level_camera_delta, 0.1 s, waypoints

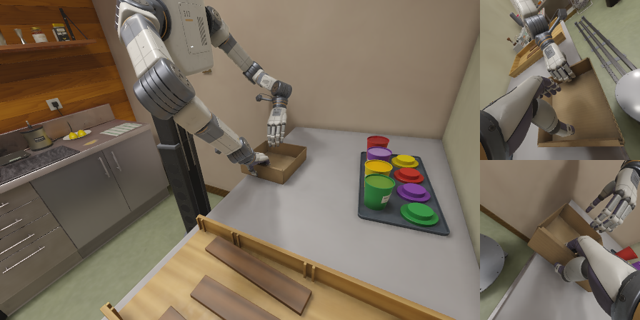R 7 490 764, 6 99 12, 50 -14 85, 3, tips 17 47 121, 22 66 125, 4 65 124, -13 63 121, -27 64 109. L 104 400 889, -1 100 -4, 37 4 93, 82, tips 15 2 124, 21 -95 125, 4 -95 125, -13 -96 121, -28 -97 106. Base. Camera 512, -6 48 88, 99 13 0

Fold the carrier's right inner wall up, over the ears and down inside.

R529500483500500500497t501521489i499483494m500493497r500498499l500500500 L547498526480514511499t500500500i500500500m500501500r500500500l501501500 B500500500
